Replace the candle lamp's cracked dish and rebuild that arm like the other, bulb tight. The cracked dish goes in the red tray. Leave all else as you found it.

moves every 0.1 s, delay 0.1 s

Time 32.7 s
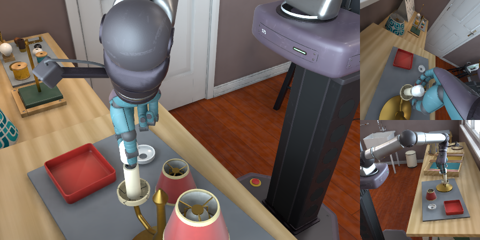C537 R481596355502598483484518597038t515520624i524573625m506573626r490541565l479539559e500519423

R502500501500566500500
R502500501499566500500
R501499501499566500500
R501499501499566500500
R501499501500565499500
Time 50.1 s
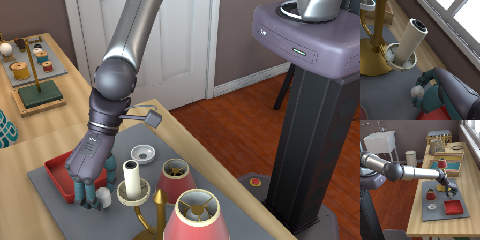C537 R462640368504600503450505413031t515523624i524568626m506569626r489543556l478542551e489549470

Ri500506500r500498507l500499504
Rr500499504
Rr500501503l501499503
R501497500r500500502
R501484501l501499503
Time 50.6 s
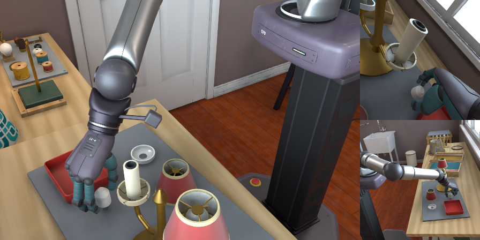C537 R462640368504600503450505413045t515517624i524577626m506577626r490541563l478539557e489549470

R501469501499503499500r500500502e502485508
R501456502496513495500r500500502
R501451502492524491500l500500501
R502453502488532489500r500499501
R503456502486535489500e506487518
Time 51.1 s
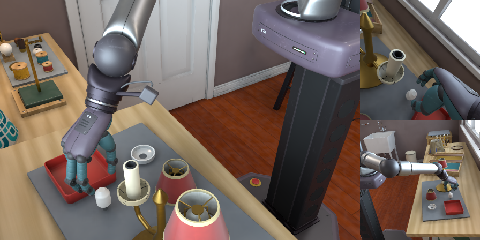C537 R462625368510599496436504423045t515517624i524577626m506577626r490541566l479539559e490543474

R506460502485535490500e506494519
R508462502484535491500e506499519
R510465501483535492500e505503516
R513466500482536494500e504507514
R517468499482536496500e501513507
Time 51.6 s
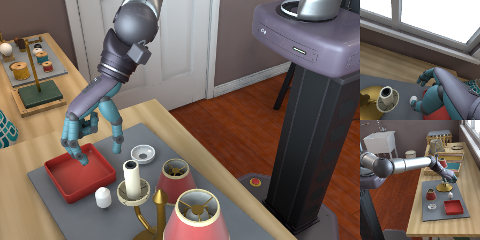C537 R465608368514593466406502465045t515517624i524577626m506577626r490540566l478539560e493539482

R521470498482536498500e498516499
R526474496482536500500e494519487
R531478494482536502500e490521474
R537487490483534504500
R540495489484532505500
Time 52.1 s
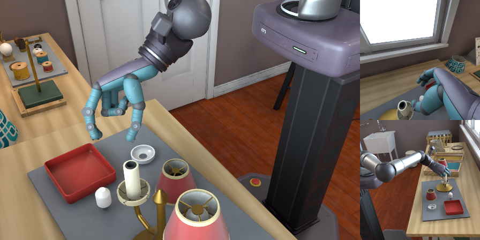C537 R474596366490580441402500518045t515517624i524577626m506577626r490540566l478539560e492546481

R534507489488526505500
R524512491491518504500
R513511495496510503500
hold
R502501500
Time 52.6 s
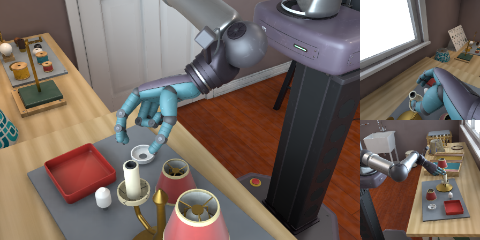C537 R484598362466569437412500547045t515517624i524577626m506577626r490540566l478539560e488555462

hold
hold
R498512497e500509497
R496525492e500517494
R494536489
R494537488500500499500
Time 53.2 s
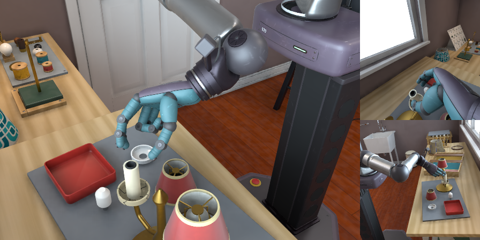C537 R483602360466570437412499547045t515517624i524577626m506577626r490540566l478539560e488558460

R496531491
R497523494
R499512497
hold
hold
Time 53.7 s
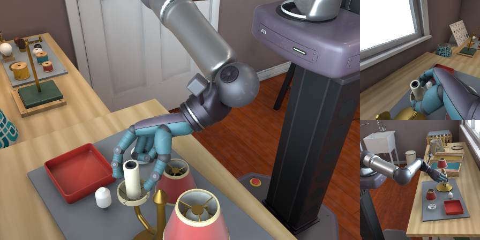C537 R481614356466570437412500547045t515517624i524577626m506577626r490540566l478539560e489563456

hold
Rt500505500i500494500m500494500
hold
Rt500505500i500493500
Rt500504500i500493500m500494500
Rt499504500i500493500m500494500
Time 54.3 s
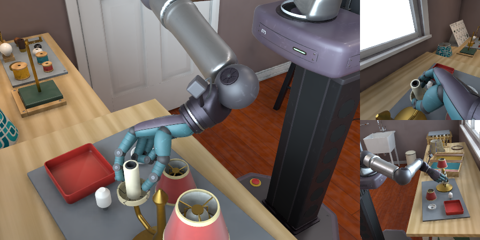C537 R481614356466570437412500547035t516521624i524571626m506571626r490540566l478539560e489563456

Rt499504500i500493500m500494500
Rt500504500i500493500m500494500
Rt500505500i500498500m500499500
Rt500505500i499499499
Rt500501500i499497499m500498499
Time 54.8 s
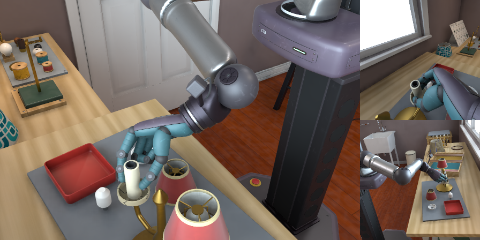C537 R481614356466570437412500547022t515526625i524563626m507564626r490540566l478539560e489563456

Rt500504499i499493498m500495498r500500499l501500499
Rt500504498i499491498m500494498r500500497l501500497
R501497501t500505498i499492498
R501486500i499494499r500500497
R502473500r500500497l500501498e499490501
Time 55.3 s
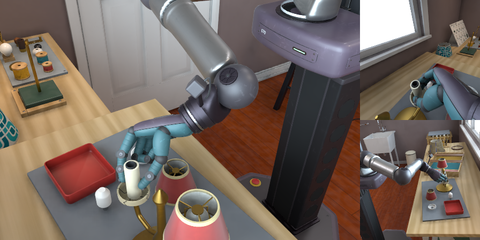C537 R481614356466570437412500547021t515527624i524562626m507564625r490540564l479539557e489563456

R502460500t501506499l500501498e498483502
R502455501r500501497e498481503
R503453501e498478502
R506456501l500501499e498480502
R517468501500498500500
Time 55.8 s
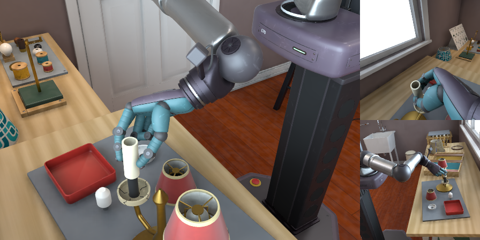C537 R481599356466570437412500547021t514527624i524562626m507564625r490541560l479540555e488557457

R531483500500497500500
R544504500500495500500
R552519500499494500500e501515480
R554533501500492500500
R552540501500492500500
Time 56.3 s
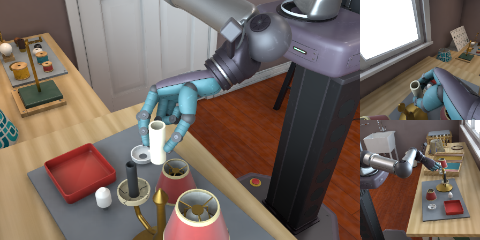C537 R495594356470570435409500542021t515527624i524561626m507563625r490541560l478541554e488554452

R548545501500491500500
R544549500500491500500e506528479
R539553501500491500500
R534556501500492500500
R526557501500493500500
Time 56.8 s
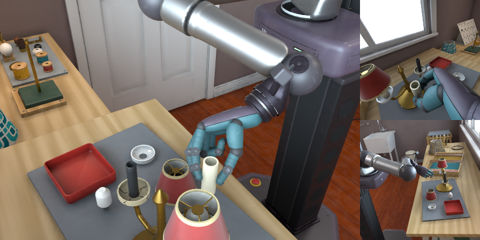C537 R515614356478570432405500531021t515527624i524561626m507563625r490541560l478541554e490565442

R518555501500494500500e507525492
R511545501500495500500t502506499m499498500r500501499
R505533502
R502518502500498500500
hold
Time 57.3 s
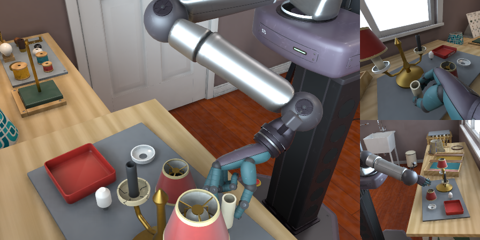C537 R523635356484570430403500522021t515526624i524561626m506563626r490542559l478541554e493575438

R500502501
R500500501
hold
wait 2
R499502501501500500500
R498506501502500500500
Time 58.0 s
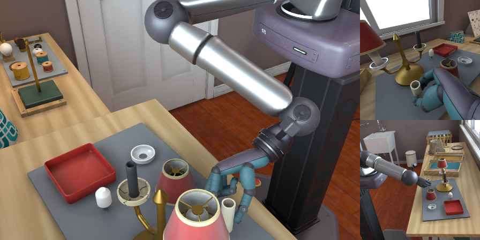C537 R523638356484570430402500521021t515526624i524561626m506563626r490542559l478541554e493576438

R498509501t500507499m500498499
R499509501
R501506501
hold
hold
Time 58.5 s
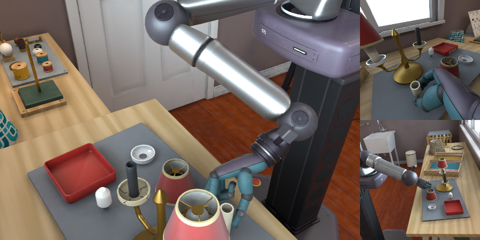C537 R522641356484571431402499521021t515527625i524561626m506563626r490542559l478541554e494577438

hold
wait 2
R500500501
hold
hold
R500500502t500503499i500498499m500499499
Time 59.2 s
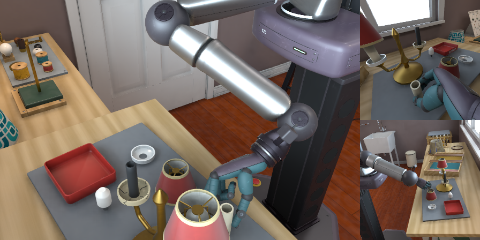C537 R522641356485571431402499521021t515527625i524561626m506563626r490542559l478541554e494577438

Rt499500500i500499500m500500501
Rt500498500i500502500m500502500
Rt500496500i500504500m500505500
Rt500490500i500512499m500511499r500499502l500500501
Rt500480499i499520499m500521499r500500503l500500502
Rt500476499i499528499m500523500r500501503l500500503
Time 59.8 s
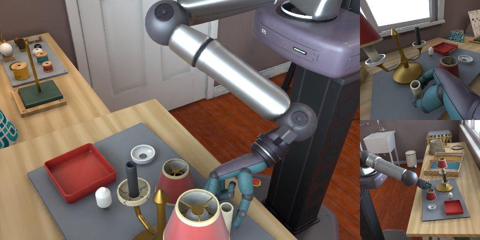C537 R522642356485571431402499521030t515522625i524566626m506568626r490542559l478541554e494577438

Rt500484500m500519500r500501503l500500502
Ri500512500r500500502l500500502
Rr500500502
Rr500499501
Rr500499501
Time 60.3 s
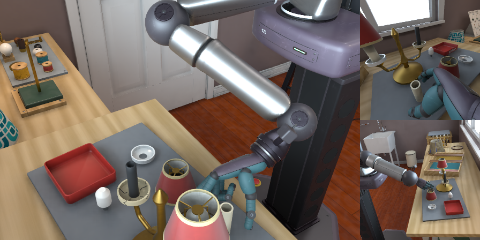C537 R522642356484571431402499521078t515500625i524594626m506593625r490542564l478541558e494577438

R501491503501501500500r500499501l501499501
R501477508r500499501
R499460512504503499500r500499501e493483509
R494446515508505498500r500499501l500499501e491476512
R485440513512507496500e491471513
R475439510515508495500r500500501e491456509
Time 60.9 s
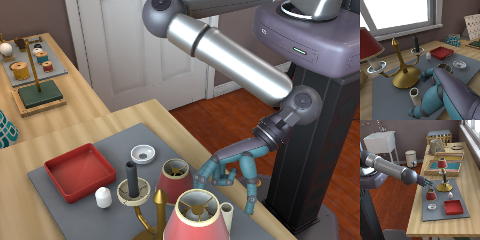C537 R522631359483574435403499524078t515500625i524594626m506593625r490540565l479540559e492572440

R465443506516509495500e491434505
R458447502517509494500
R452453498517509493500e500421504
R447459494516510492500e504434503
R443465492515509493500e508438499
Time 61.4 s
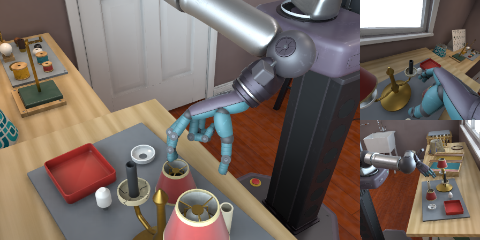C537 R507608362483589457407500537078t515500625i524594626m506593625r490540566l478539559e489547444

R444473491513508494500e507460498
R451482492510506495500
R464493493506504496500
R478499496504502498500
hold
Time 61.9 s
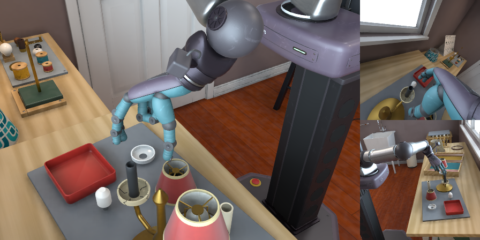C537 R484597359488596476412500547078t515500625i524594626m506593625r490540566l478539559e491530443

R498501500
R500500501
hold
hold
R500512500
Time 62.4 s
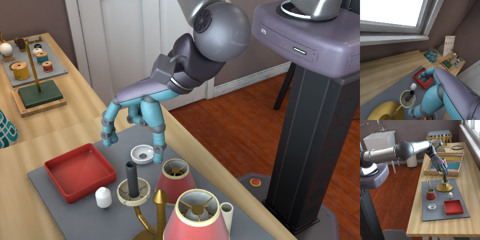C537 R482598358488597478412500547078t515500625i524594626m506593625r490540566l478539559e491530442

R499525498
R499537496499501500500
R498540496e497525491
R499539496e498525490
R499534497e499522490
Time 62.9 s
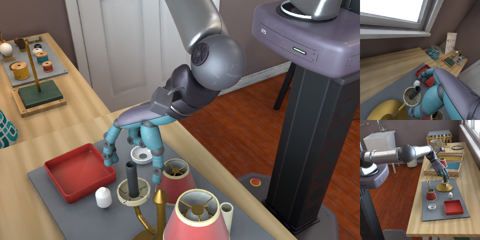C537 R481610357488597477412500548078t515500625i524594626m506593625r490540566l478539559e491536439

R499526498e500515492
R499518499e500512494
R500510500
hold
hold
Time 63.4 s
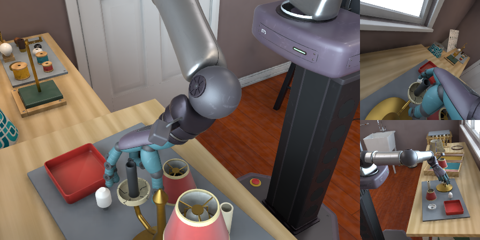C537 R481620355488597477412500548078t515500625i524594626m506593625r490540566l478539559e490542437

hold
Rt500504500i500496500m500495500
hold
Ri500496500m500495500
Rt500503500i500496500m500495500
Rt500503500i500496500m500495500
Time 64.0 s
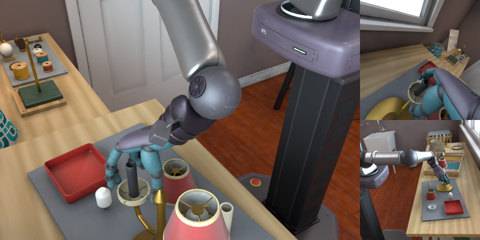C537 R481620355488596477412500548070t515504625i524589626m506588625r490540566l478539559e490543437

Rt500503500i500496500m500495500
Rt500503500i500496500m500495500
Rt500503500i500496500m500495500
Rt500504500i500496500m500495500
Rt500504500i500496500m500495500
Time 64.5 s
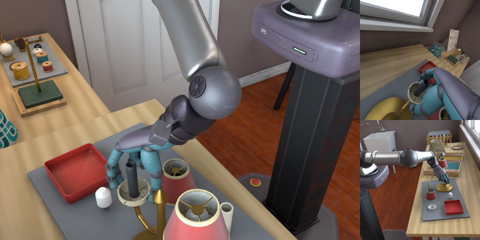C537 R481620355488596477412500548059t515508625i523583626m506580625r490540566l478539559e490543437

Rt500504500i500495500m501500500
Rt500499500i500495500
Ri500499500
Rt501504500i500499500m500496499r500500499
R501497501t501507500i500497500m499495499r500500497l501500497
R501486501
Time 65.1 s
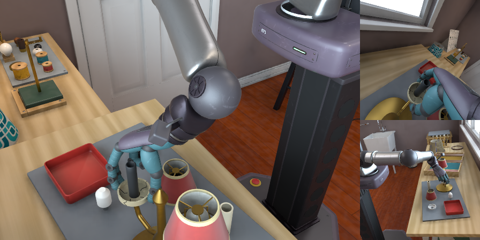C537 R481620356488596477412500548056t515509625i524580626m507580625r490540566l478539559e490543437

R501472501t500507499i500496499m500495499r500500497
R500459501r500500497l501501497
R500453501r500500497e502478507
R500451501t500506500r500500497
R499452503r500501498l500501498
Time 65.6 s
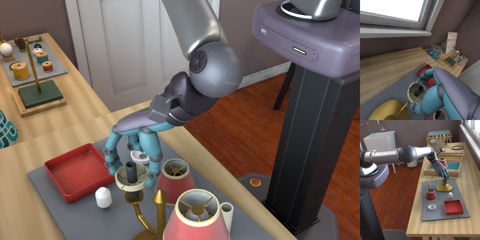C537 R481608356488596477412500548054t515510624i524579625m507579625r490540561l479540555e491536439

R492461510500499500500
R482473519500498500500
R470495530500497500500r499501499e497496537
R462514537500496500500e496505543
R459530540500495500500e495516547
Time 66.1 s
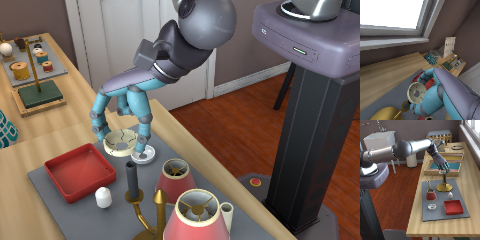C537 R475594360488596477411500546054t515510624i524579625m507578625r490541559l479541553e491528447

R460537540500495500500
R462542538500495500500
R464545537500495500500
R465548535500495500500e500525531
R467549533499495501500e501527528
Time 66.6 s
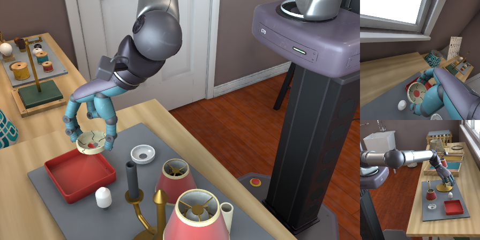C537 R458610377490597476408501540054t515510624i524579625m507578625r490542559l479541553e490535465

R470550530499496501500e501529522
R475549526500496501500e501528516
R483541519500497500500
R490531512
R496518506
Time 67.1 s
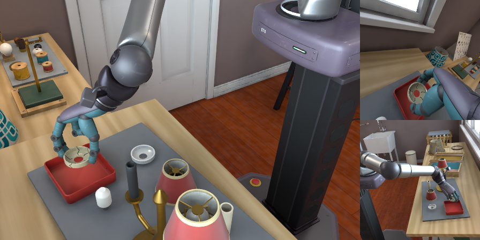C537 R445631389492597475406500533054t515510624i524579625m507578625r490542559l479541553e490546475

hold
hold
hold
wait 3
R501498499
hold
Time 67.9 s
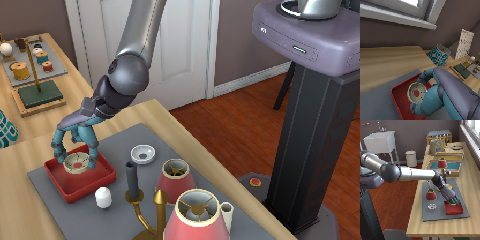C537 R444636390492596475406501533054t515510624i524579625m507578625r490542559l479541553e490549475

hold
hold
R501506500501500499500
R502513500502500499500
R502521500
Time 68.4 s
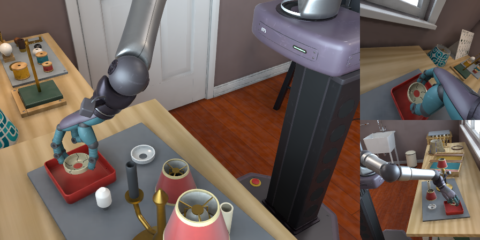C537 R444637390492597476406501533054t515510624i524579625m507578625r490542559l479541553e490549474

R502522500
R501519500
R501514500e500513498
hold
R501503500
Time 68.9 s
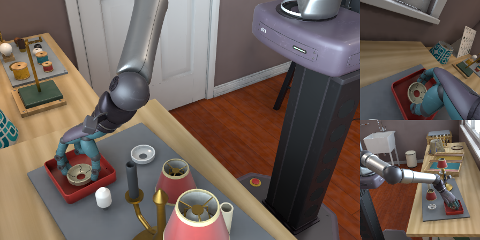C537 R445645390493597477406501533054t515510624i524579625m507578625r490542559l479541553e490553472

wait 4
R501500501
hold
hold
Rt500504500i499499500m500498500
Rt500501500i499500500m499500500
Rt500498500i500502500m500502500
Rt500496500i501504500m500505500
Rt500493500i501510500m500511500r500500502l500500502
Rm500512500l500499504
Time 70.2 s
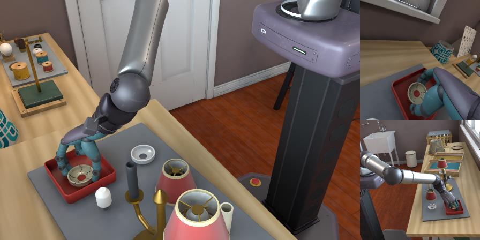C537 R445645390493597477406501533058t515508624i524580625m507580625r490542559l479541553e490555472

Rt500498500i500506500m500511500
Rt500501500m500508500r500500502l500499504
R501492500i499500500r500500502l501499503
R501479500m499502501
R506467503500502500500m499498501r500500502
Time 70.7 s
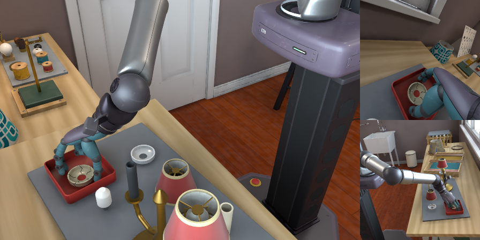C537 R445645390493597477406501533073t515504624i524589625m507594625r490541562l478539558e490554472

R516463509500507500500m500495500r500500502l500500501
R530469516500513500500e503483511
R543480523500518500500r500500502e503493511
R551492528500522500500m500499500r500499501e502502508
R554500529500523500500r500499501e499507505
